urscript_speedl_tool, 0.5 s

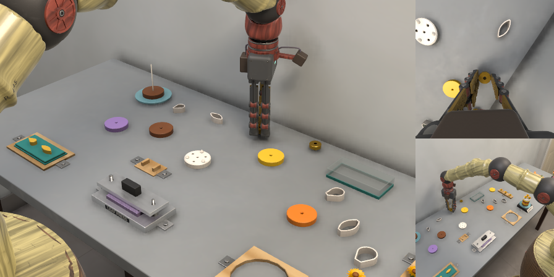R 102 704 1241, 0 100 0, 23 0 97, 31. Base. Camera 737, -1 51 86, 100 3 0

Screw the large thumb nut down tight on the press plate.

speedl(in_tool([0.102, -0.116, -0.132, -0.01, 0.00, -0.54]), a=5)
rq_move(206)
set_base([0.000, 0.000, 0.000])
